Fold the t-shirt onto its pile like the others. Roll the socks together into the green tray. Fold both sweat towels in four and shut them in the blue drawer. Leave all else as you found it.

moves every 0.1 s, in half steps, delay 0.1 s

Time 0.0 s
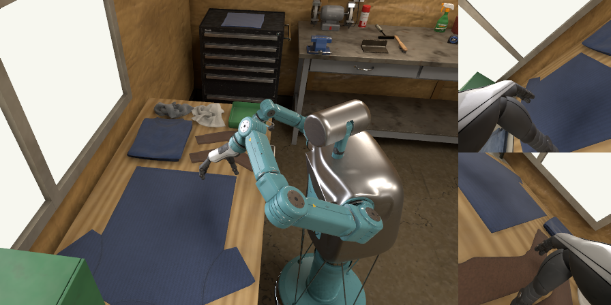C540 R520769587500600500400500490096t515488623i521606624m504606625e603757608 L492712475500600500600500510096t515512623i521394624m504394625e539683410

hold
E510497
E534490
E567481
E598472
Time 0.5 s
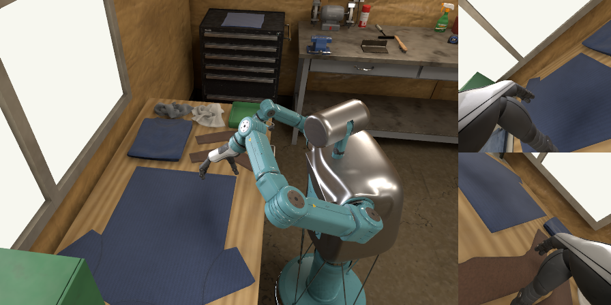C540 R520769587500600500400500490096t515488623i521606624m504606625e603757608 L492712475500600500600500510096t515512623i521394624m504394625e539683410

E619466
E624465
E613468
E585476
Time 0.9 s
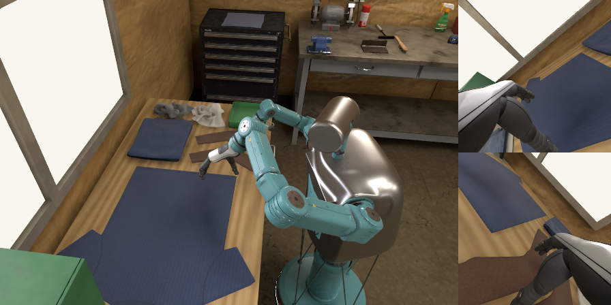C540 R520769587500600500400500490096t515488623i521606624m504606625e603757608 L492712475500600500600500510096t515512623i521394624m504394625e539683410

E550486
hold
hold
hold
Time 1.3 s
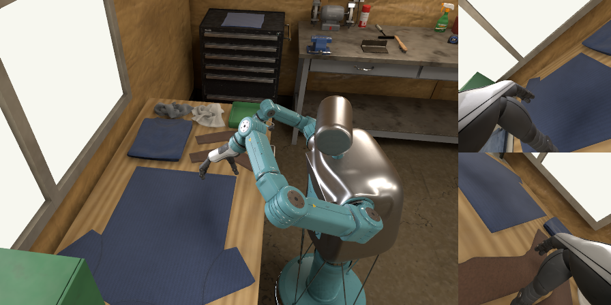C540 R520769587500600500400500490096t515488623i521606624m504606625e603757608 L492712475500600500600500510096t515512623i521394624m504394625e539683410

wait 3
E504499
E522498
E551495
E586492
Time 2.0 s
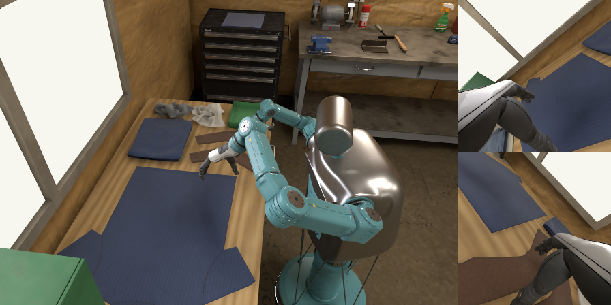C540 R520769587500600500400500490096t515488623i521606624m504606625e603757608 L492712475500600500600500510096t515512623i521394624m504394625e539683410

E614489
E632488
E635488
E623489
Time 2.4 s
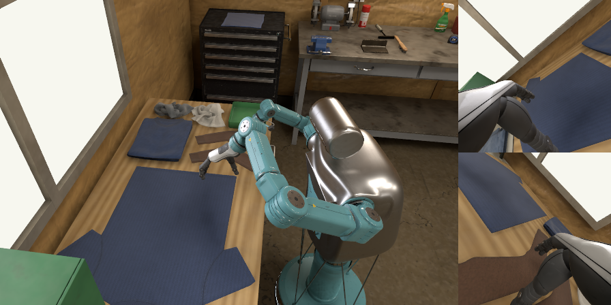C540 R520769587500600500400500490096t515488623i521606624m504606625e603757608 L492712475500600500600500510096t515512623i521394624m504394625e539683410

E598491
E563494
hold
hold
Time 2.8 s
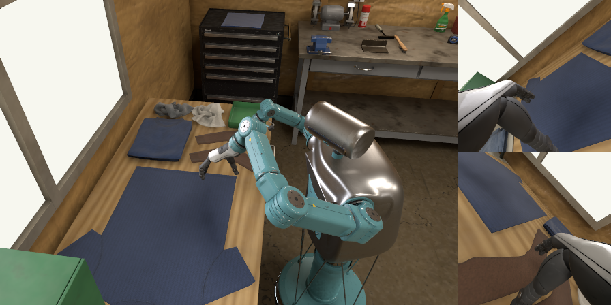C540 R520769587500600500400500490096t515488623i521606624m504606625e603757608 L492712475500600500600500510096t515512623i521394624m504394625e539683410

hold
hold
hold
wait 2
B494501496
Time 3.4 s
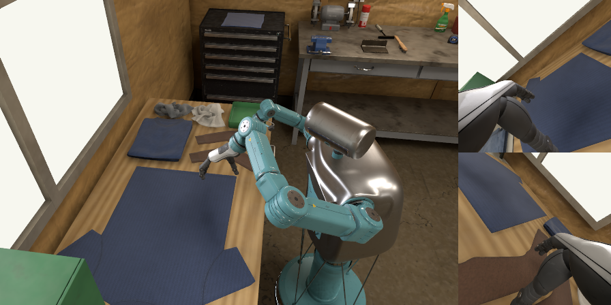C540 R520769587500600500400500490096t515488623i521606624m504606625e603757608 L492712475500600500600500510096t515512623i521394624m504394625e539683410

B482502488
B467504478
B455506470
B446508464
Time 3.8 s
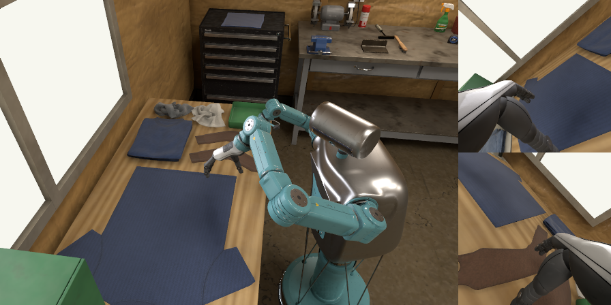C540 R531769590500600500400500494096t515488623i521606624m504606625e615757609 L498713479500600500600500506096t515512623i521394624m504394625e544683413

B442509460
B442509460
B446508463
B454507469
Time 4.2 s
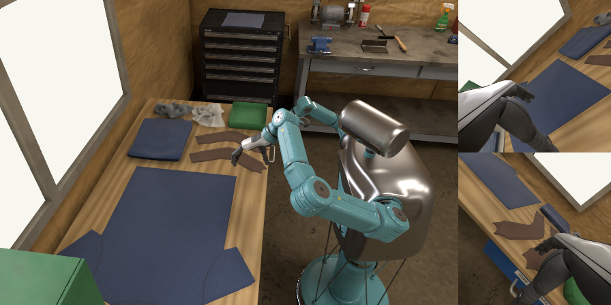C540 R568769598500600500400500505096t515488623i521606624m504606625e654757607 L523712492500600500600500495096t515512623i521394624m504394625e560683421

B465505476
B479503485
hold
hold
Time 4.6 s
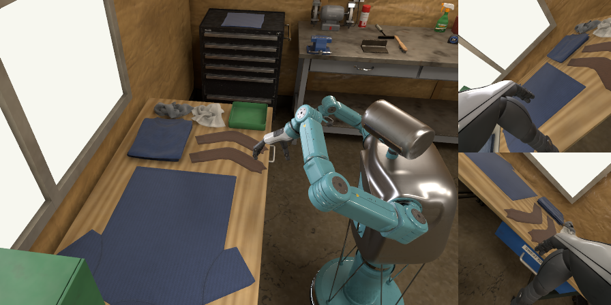C540 R594769601500600500401500513096t515488623i521606624m504606625e679757603 L541712498500600500599500487096t515512623i521394624m504394625e572683425

B500500500 E499500
E487499
E461496
E430493
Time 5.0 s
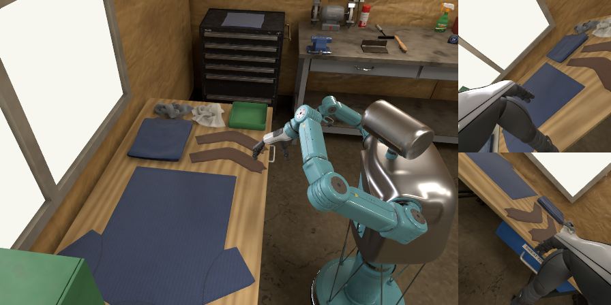C540 R594769601500600500401500513096t515488623i521606624m504606625e679757603 L541712499500600500599500487096t515512623i521394624m504394625e572683425

E407491
E402490
E419492
hold
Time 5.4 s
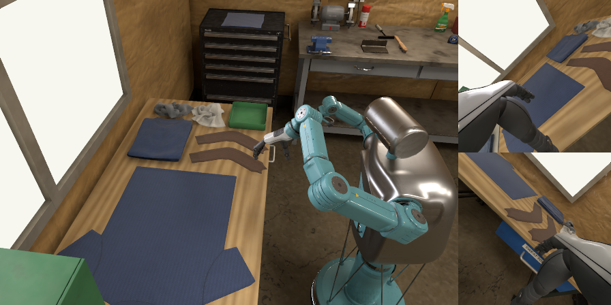C540 R594769601500600500401500513096t515488623i521606624m504606625e680757603 L541712499500600500599500487096t515512623i521394624m504394625e572683425

hold
hold
hold
hold
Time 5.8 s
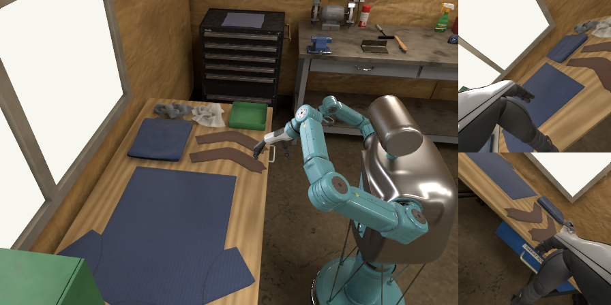C540 R594769601500600500401500513096t515488623i521606624m504606625e680757603 L541712499500600500599500487096t515512623i521394624m504394625e572683425

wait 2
R490500494m500499500 L498504492m500501500
R478500489t500502501i500498501m500497500 L495510482500502500500t500498501i500502501m500503500
R455500478t500507502i500496501m500498500 L489520464t500493502i500504501
R435500469t500502501i500498501m500498500 L484528449500504500500t500498501i500502501
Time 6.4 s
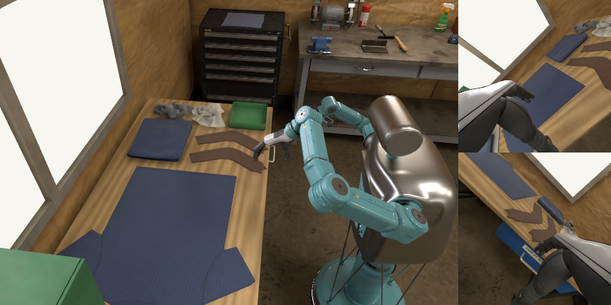C540 R592769600500600500401500513096t515488623i521605624m504605625e678756605 L540713497500600500599500487096t515512623i521395624m504395625e571684423

R418500459t500505501i500496501m500498500 L479536435500504500500t500496501i500504501m500502500
R414498457t500513503i500490503m500494501 L479538433500506500500t500487502i500510502m500506500
R430498465t500504500i500496500m500496500 L482532445t500496500i500504500m500505500
R451500476t500507501i500496501m500497500 L488524460t500489502i500506501
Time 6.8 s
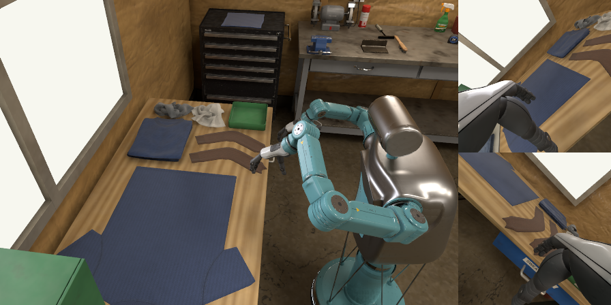C540 R576769592501600500401501513090t515495625i521599626m504602625e665742614 L536720485500600500599500483090t515505625i521401626m504399625e570690410

R461500482t500519501i499488501m500493500 L493520470500502500500t500505499i500497499
R463498485t500497499i500502499m500499500e458338508 L491518470500504500500t500499501i500502500m500503500e505508468
R457498482500502502500t500505500i500497500m500496500 L489522464t500509498i500496499m500501500
R441502466t500488498i501508498m500500499 L484530453500504500500t500502498i500500499m500502500
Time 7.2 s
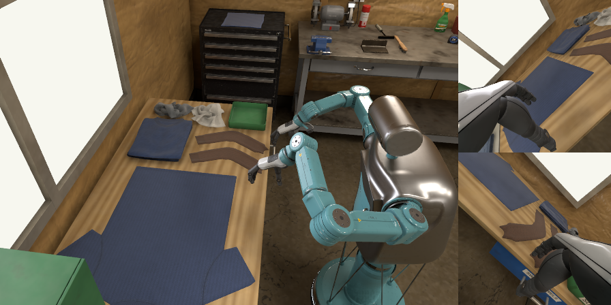C540 R567769588500600501401500514069t515509627i521589628m504596626e656715618 L534725477500600500598500481083t515501626i521404626m504402625e571693402

R424502459t500496499i500501499m500497500 L480542441i500502499m500504500
R418500455t500496499m500498500 L479548435500504500500t500498499
R420498455498498502500t500500499i500498499m500495500 L481548435500506500500t500496500i500505500m500505500
R424500457i500497500 L481548437500506500500t500494500
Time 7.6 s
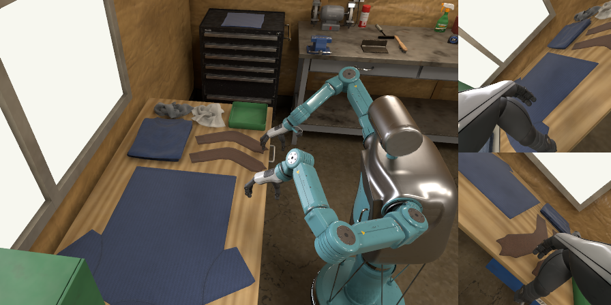C540 R553769581500600501401500514078t515501625i521594626m504594625e635692611 L530733466500600500598500479082t515503624i521406625m504406625e573700391

R426500461t500502499i500496500m500495500 L479548439500506500500i500506500m500505500
R430500461t500503500i500495500 L482548441500506498500t500495500i500504500
R432500461t500504500m500495500e434504461 L482550443500506500500t500495500i500505500m500505500e528524455
R434502463t500505500i500496500e443518468 L484550445500504500500t500495500m500504500
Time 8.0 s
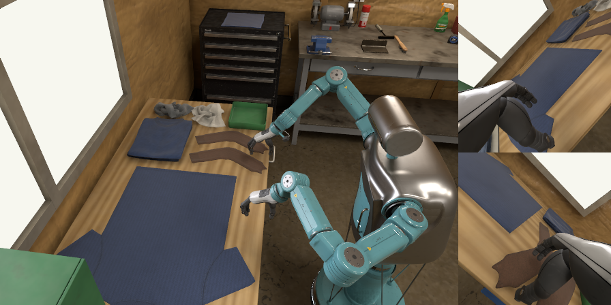C540 R537769572500600500401500513071t515503624i521590626m504588625e617687601 L526743453500600500597500474070t515497624i521412625m504411625e578708379

R436502465i500495500m500495500e449524472 L484550447500504500500t500495500i500505500m500505500
R440502464t500504500e451528472 L482552447500506500500t500495500m500504500
R442502464t500504500i500496500m500495500e455528472 L482552447t500495500i500505500m500505500
R446506464t500504500i500495500e455524466 L484552449500504500500t500495500
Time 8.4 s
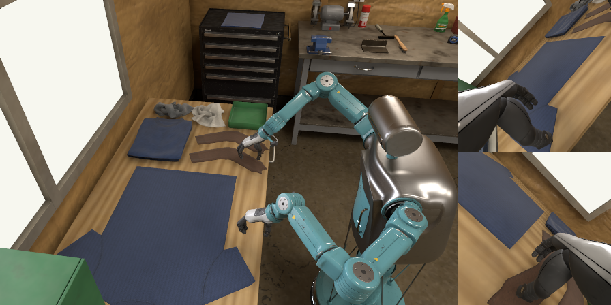C540 R524770564500600500401500513061t515508624i521584625m504583625e606692594 L523754441500600500596500471059t515491624i521417625m504417625e584713371

R449510466t500504500i500495500m500495500e456524464 L486552453500506500500t500496500i500505500m500505500e515512485
R451518466t500504500i500495500e461548474 L486556455t500496500e519522481
R451522466t500504500i500495500m500495500e465580487 L486556455500504500500t500496500i500505500m500505500
R465520477t500504500i500495500e476578495 L486556457500506500500t500496500i500504500
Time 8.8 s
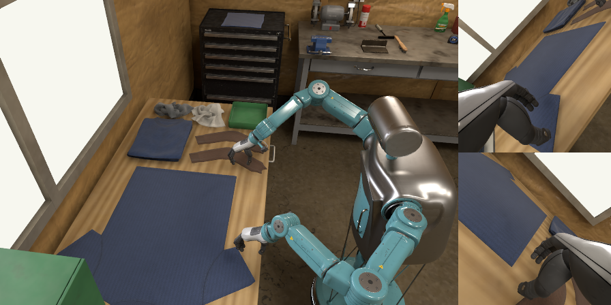C540 R513772556500600500401500513051t515512624i521579626m504578625e597699588 L520765431500600500595500467049t515486624i521422625m504422625e589717366

R486514493t500504500e490546500 L488550462t500496500
Rt500504500e498514502 L493530478t500491499i500506499m500503499
Rt500505499i500496499m500498499 Lt499500500i500501500m500501500
Rt501512498i500492498m500495499 Lt500501500i500499500
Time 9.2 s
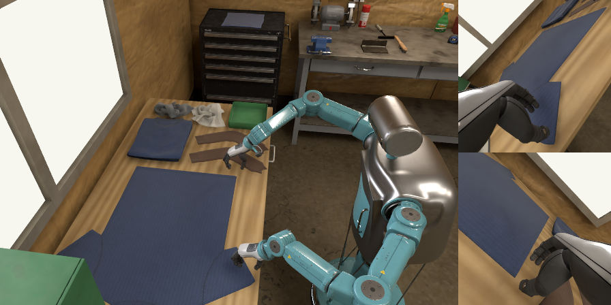C540 R508775554500600500401500513043t515517624i521574626m504575625e594709587 L517775424500600500594500465039t515480624i521427625m504426625e592721364

R500500500t500501500i500501500m499500500 L500500502t500502500
Rm500502501
hold
R502498502t500499500i500501500m501500500 L500500500
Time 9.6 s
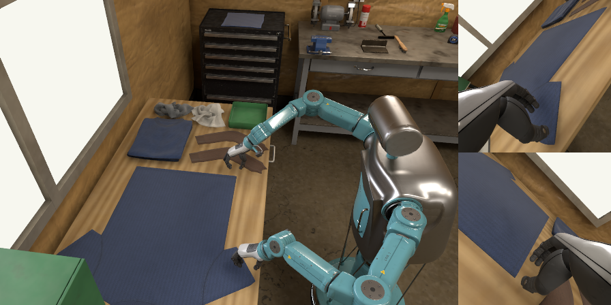C540 R508775554500600500401500513036t515521624i521572625m504573625e594709587 L517775424500600500594500465039t515480624i521426625m504426625e592720364

R506492504t501508499i500494499m500497499
R512480509t500502500i500498500m500497500
R523462519t500509498i500495499m500497499e525464521
R531446529t499498501i500502501m500500501e531452525
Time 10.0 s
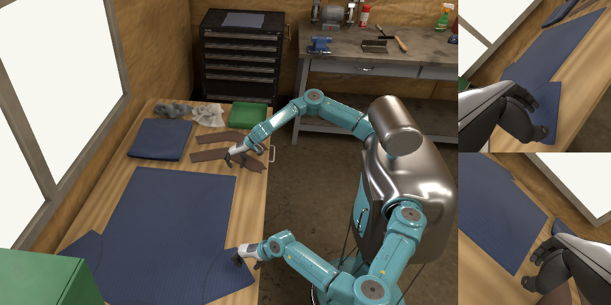C540 R509773554499600500401499513032t516524624i521570625m504572625e595708588 L517775424500600500594500465039t515480624i521426625m504426625e592720364

R539434534i500501501e543454534
R544432536t500496501e546468538
R541436534500500498500
R533444529
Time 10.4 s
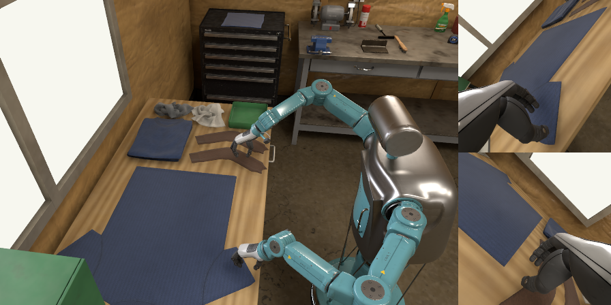C540 R517760561499600500401499513034t515523624i521571626m504572626e603699595 L517775424500600500594500465039t515480624i521426625m504426625e592721364

R523460521
R514478511
R506492504
hold
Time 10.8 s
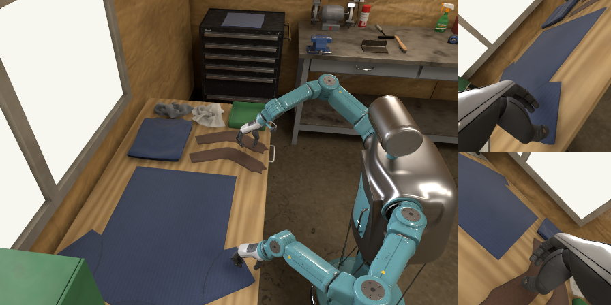C540 R522751566500600500401500513034t515523624i521571626m504572626e610696600 L517775424500600500594500465039t515480624i521426625m504426625e592721364

hold
R500500502
R500498504498502500500
R500496512
R503492522498504502500
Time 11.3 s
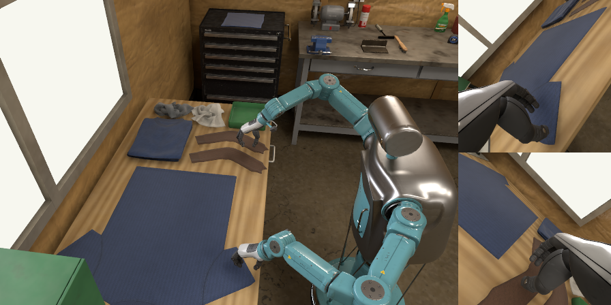C540 R523751566500600500401500514034t515523624i521571626m504572626e610696600 L517775424500600500594500465039t515480624i521426625m504426625e592721364

R505488534500506504500e518494511
R508482544498508506500e531484515
R510478554496510506500e537486518
R515476561494512506500e541488520
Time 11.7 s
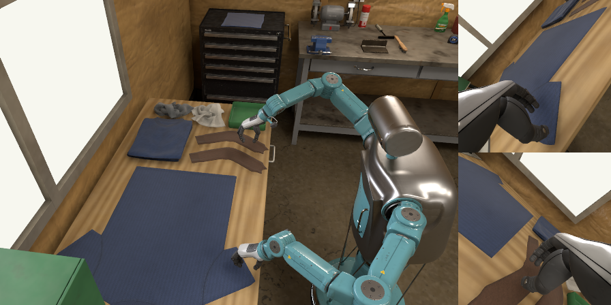C540 R524749573497600499402498518034t515523624i521571626m504572626e614694602 L517775424500600500594500465039t515480624i521426625m504426625e592721364

R519478569494512508500e547494524
R523476575492514510500e555494526
R529476579489516512500e561498528
R533478579485516513500e565504527
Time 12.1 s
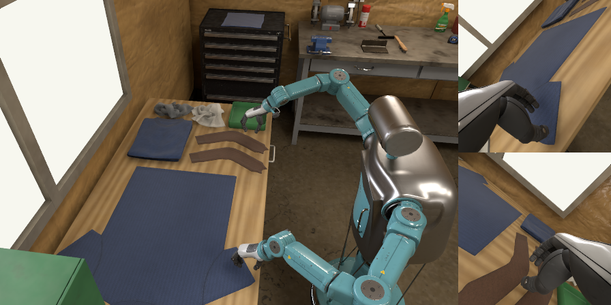C540 R527744587491599494404493527034t515523624i521571626m504572626e624693607 L517775424500600500594500465039t515480624i521426625m504426625e592721364

R537484579483516513500e569512527
R539490574481516515500e569518525
R539496568477516517500e571530525
R538504556471516519500e569542523
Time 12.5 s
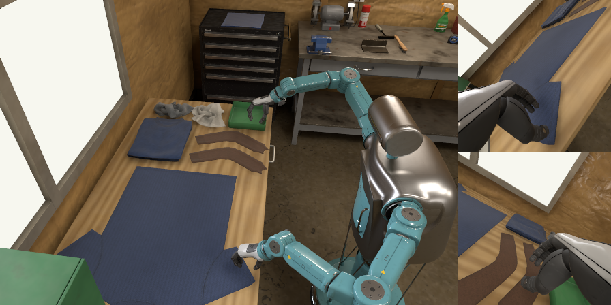C540 R534740603480597484409488539034t515523624i521571626m504572626e639695613 L517775424500600500594500465039t515480624i521426625m504426625e592720364

R536512545467514519500e565550519
R529518529465510521500e557564518
R521522513463508524500e547576512
R510526496459506524500
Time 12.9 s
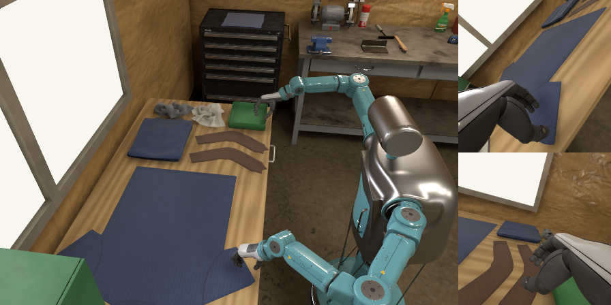C540 R541742611464586465415485551034t515523624i521571626m504572626e652706617 L517775424500600500594500465039t515480624i521426625m504426625e592720364

R497530476459502524500e522584503
R487528469465498519500e504588500 Le500506500
R483526469476496511500e490586494
R477524467486492503500e472580491
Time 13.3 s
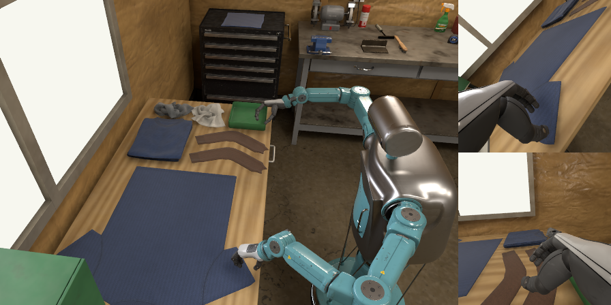C540 R541747608451567445419487557034t515523624i521571626m504572626e657722618 L517775424500600500594500465039t515480624i521426625m504426625e592721364

R473534469498490494500e457572488
R469530473506490488500
R466528463507488486500
R460530450507484486500
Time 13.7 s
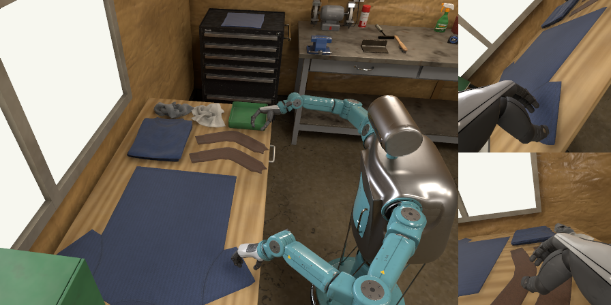C540 R535752601456565439415491552034t515523624i521571626m504572626e649737616 L517775424500600500594500465039t515480624i521426625m504426625e592721364

R451536434505482484500e423526477
R449538420507482484500e419512475
R450532412511482484500e419502473
R452526408513480485500e417496469
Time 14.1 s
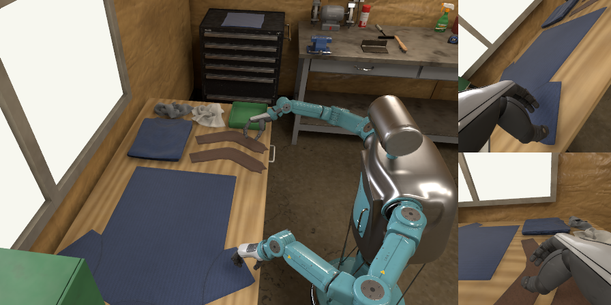C540 R527760587472573437409499541034t515523624i521571626m504572626e634743611 L517775424500600500594500465039t515480624i521426625m504426625e592721364

R454518410517480485500e419484469
R458508416523480487500e423474467
R465500423528482489500e426470465
R469494433528484491500e432464465
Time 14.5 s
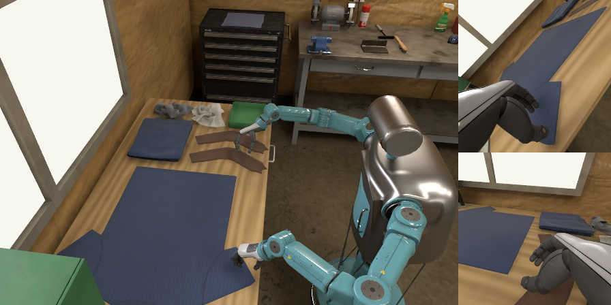C540 R518765569489583445404505527034t515523624i521571626m504572626e616741605 L517775424500600500594500465039t515480624i521426625m504426625e592721364

R472490443530486493500e441456466
R474482453530488495500e449452468
R476478463532490497500e455452468
R479478471530492499500e461454470
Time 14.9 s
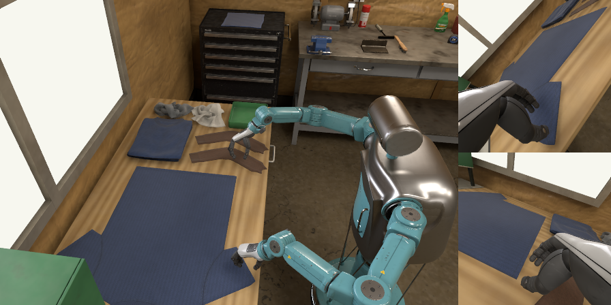C540 R512763557499593463402506518034t515523624i521571626m504572626e603732597 L517775424500600500594500465039t515480624i521426625m504426625e592721364

R481476479530494499500e469456471
R485474485528496501500e475458475
R488474491524496501500e477458477
R490476494520498501500e483466481
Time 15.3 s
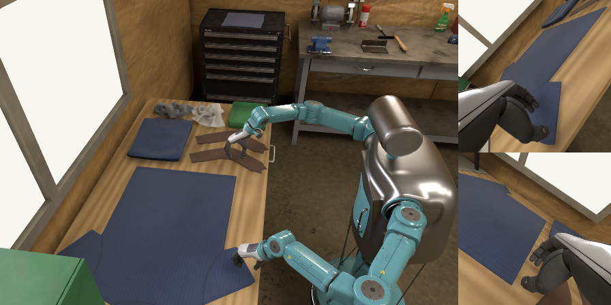C540 R508758553501599484401503514034t515523624i521571626m504572626e596722591 L517775424500600500594500465039t515480624i521426625m504426625e592721364

R490480498518500501500e487472483
R492484498514500501500e487478485
R496486498510500502500e496484492
R498492500506500500500
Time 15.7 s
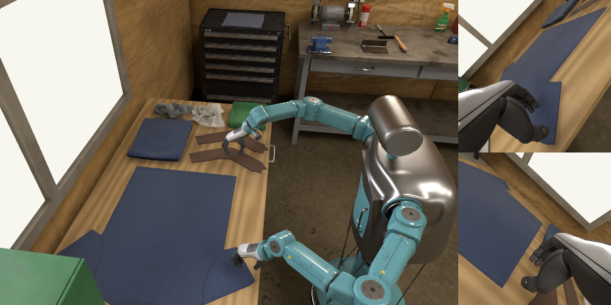C540 R506754553500600497401501514034t515523624i521571626m504572626e593716587 L517775424500600500594500465039t515480624i521426625m504426625e592721364

hold
hold
hold
R498514496 L500502498
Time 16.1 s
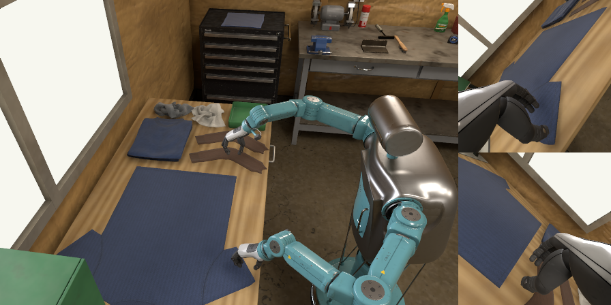C540 R506753553500600500401500514034t515523624i521571626m504572626e593715587 L517775424500600500594500465039t515480624i521426625m504426625e592721364

R494528494 L500502496500502500500t500492499i500505499m500503499
R490554488 L498506494t500499500i500501500m500502500
R485572487502498502500 L498510492500502500500t500493499i500504499m500503499
R485586485 L498516490500502500500t501483496i500511498m500506499
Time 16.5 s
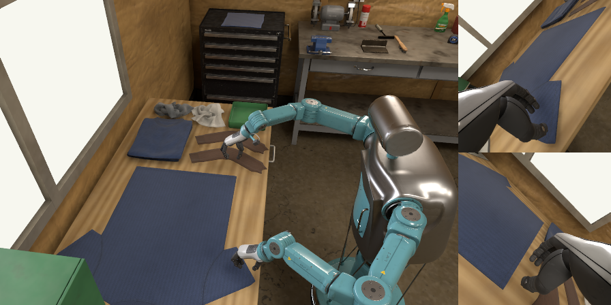C540 R504760551500600500401500514034t515523624i521571626m504572626e592718586 L517776423500600500593500464033t515476624i521428625m504428625e592721364

R485586485 L498520488t500499500i500501500m500501500
R490578488e493532484 L498522490500502500500t500507502i500497502m500498501
R494566492e496524488 L498524492i500494502
R496550496 L498526496
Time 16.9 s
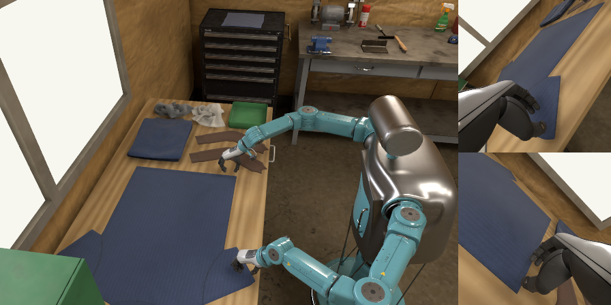C540 R501777549500600501401500513034t515523624i521571626m504572626e590726582 L516780421500600500593500463030t515474624i521430625m504429625e593722363

R498540496 L498526496
R498524500 L498518498
R500514500 L500512498
hold
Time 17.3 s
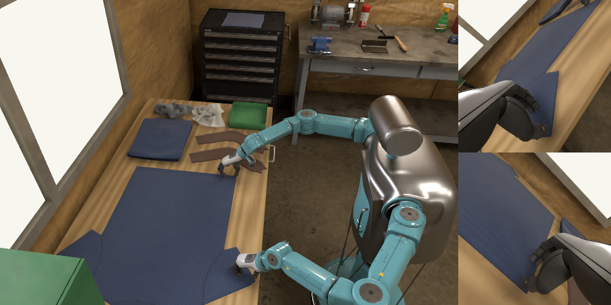C540 R501785548500600500401500513034t515523624i521571626m504572626e590730581 L516784420500600500593500462034t515478625i521429626m504428625e593724364

L500502500
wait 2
L500502500
R500504500 L500504500
R500508500 L500506500
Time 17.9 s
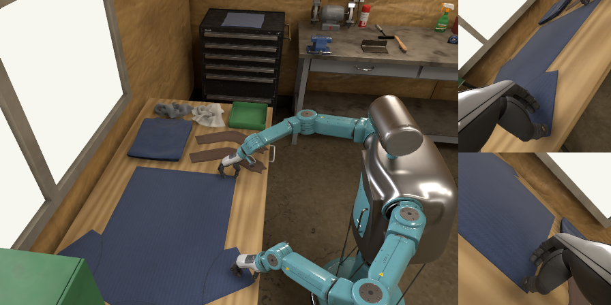C540 R501785548500600500401499513034t515523624i521571626m504572626e590730580 L516785420500600500593500463034t515478625i521429626m504428625e593724364

R500508500 L500506500
R500508500 L500508500
R500508500 L500508500
R500508500 L500508500
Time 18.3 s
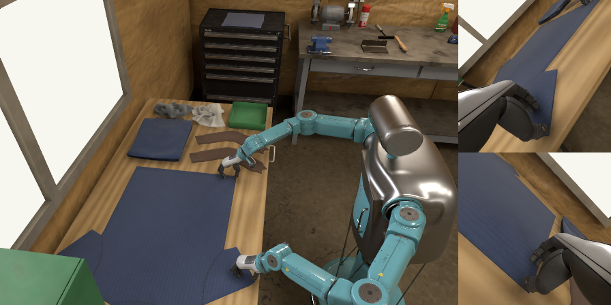C540 R501787548499600501401499513034t515523624i521571626m504572626e590731580 L516786420500600500593500462034t515478625i521429626m504428625e593724364

R500508500 L500508500
R500508500m500500499 L500508500
Ri500501499
hold
Rm499500500 Lt500499499i500499499m499500500
hold
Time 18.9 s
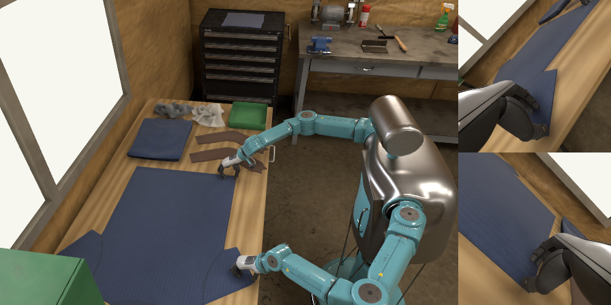C540 R501787548499600501401499513034t515523624i521571625m504572625e590731580 L516787420500600500593500462034t515478625i521430625m504429625e592725364

R500508500t500505499i500499500 Lt500498499i500501500m500502500
Rt501515497i500492499m500496500 L502508500t500491499i500504500
Rt502526492i500485496m501492498 Lt501481496i500511498m500505499
Rt503527490i500482495m501491497 Lt502473492i500517496m500508498
Rt502516495i500488497m500493499 L502508498i500515496m500508498
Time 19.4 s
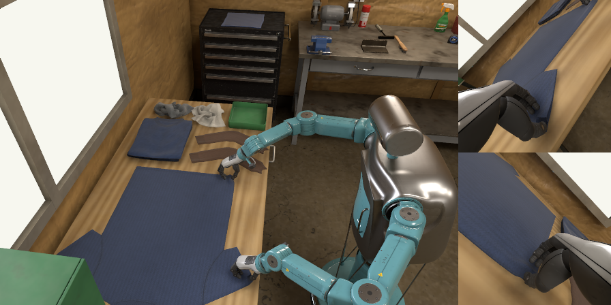C540 R501787548499600501401499513015t516536621i521565624m504568624e590731580 L516787420499600500593501462023t515470623i521433624m504431625e592725364

R502504500t500503500i500495499 Lt501491497i500508498
R502506500t500498502i500498500m500499501 L502506500t500501501i500502500m500501501
Rt499496503i500499501m500500501 L500508500t500504503i500501501
Rt499494503i500500501 Lt499506503i500499501m500499501
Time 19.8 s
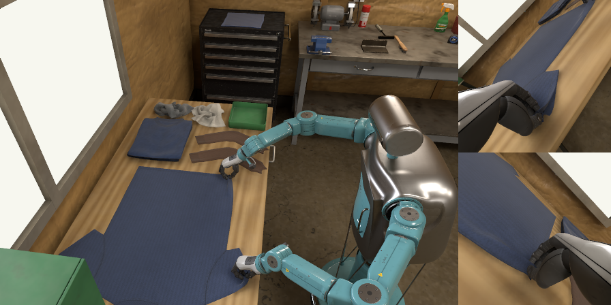C540 R501787548499600501401499513002t516543620i521560623m504562623e590732580 L516787420499600500593501462002t516457620i521442623m504438623e592725364

R500508500t499494502i500501501m500500501 Lt499505502m500499501
R500510500m500500501 L502510498i500498501
Rt500495501i500503501m500501501 Lt500505502i500497502m500498502
Rt500492502i500505502m500503502 Lt500508502i500494502m500496502
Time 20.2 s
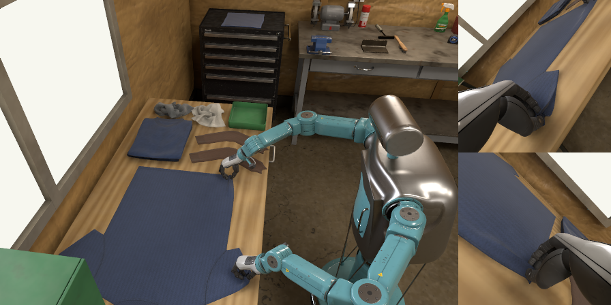C540 R501787548499600500401499513007t515538622i521559623m504561624e590732580 L516787420499600500593501462006t516461622i521442623m504439623e592725364

Rt500490502i500507502m500505502 Lt500510502i500492502m500495502
Rt500490502i500507502 L500510500t500510501i500492501
R500510500t500491501i500507501m500505501 L500510500t499509501i500492501m500495501
Rt500492501i500506501 Lt500507501i500493501
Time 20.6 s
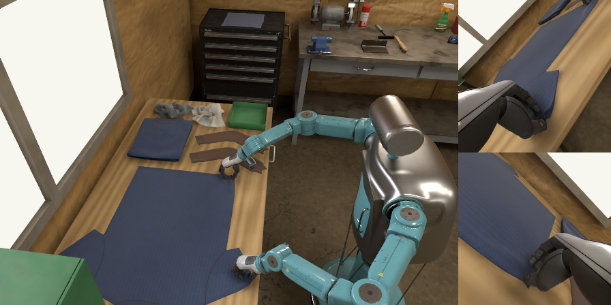C540 R501787548499600500401499513018t515531623i521563625m504564625e590731580 L516787420499600500593501462018t515470624i521437624m504436625e592725364

Rt499493501i500506501m500504501 L500508498t500506501i501494501m500496501
R500508502t500499501i500501501m500500501 Lt500501501i500498501m500500501
Rt501508499i500496499m500498500 Lt501492499i500503500m500502500
Rt502520494i500488496m500494498 Lt502480494i499510497m500505498
Rt503529489i499482493m500491496 Lt503471489i499517494m500509496
